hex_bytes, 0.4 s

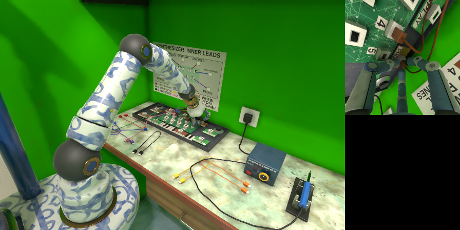R 166 504 901, 38 80 46, 49 -60 63, 22, tips 0 -17 145, 18 9 146, -17 8 145. Base. Camera 1427, 1 47 88, 100 -3 0

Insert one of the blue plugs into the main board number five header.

7C67C56C1800800800D428007ED80D80080080080180580C800800800
